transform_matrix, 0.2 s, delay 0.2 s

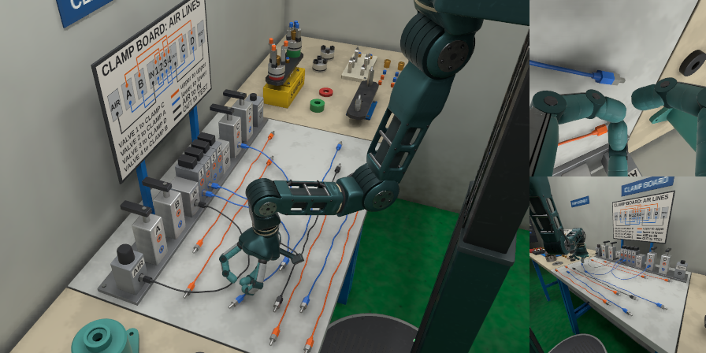R 362 289 48, 20 54 -82, 28 77 57, 14, tips 0 -1 133, 20 11 136, -19 11 136. Base. Camera 29 923 973, 31 -71 -64, -92 -40 0
matrix: -0.939 0.282 0.199 0.362 0.345 0.769 0.537 0.289 -0.001 0.573 -0.820 0.048; gripper: 0.014; thumb: 0.000 -0.001 0.133; index: 0.020 0.011 0.136; middle: -0.019 0.011 0.136
base: 0.000 0.000 0.000

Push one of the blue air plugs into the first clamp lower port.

gripper: 0.027; thumb: 0.000 0.023 0.113; index: 0.019 0.011 0.136
